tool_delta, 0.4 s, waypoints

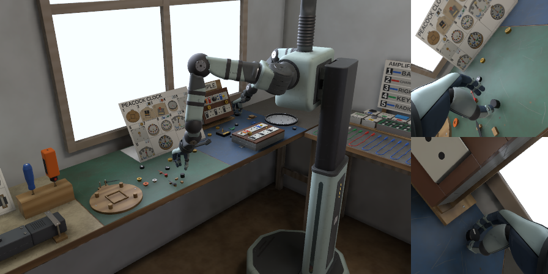R 184 786 2166, -1 100 -1, -74 0 67, 24, tips 12 20 105, 20 57 106, 5 57 106, -8 34 56. L -118 747 1401, 0 100 0, 67 0 -74, 32, tips 13 -17 105, 20 -62 106, 5 -62 105, -8 -34 55. Base. Camera 800, -1 40 92, 100 2 0

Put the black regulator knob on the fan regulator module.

R500500495500500500481t504531487i498485494m500485493r500500497 L500500500500500500499t499500500i500500500m500500500r500500500 B500500500
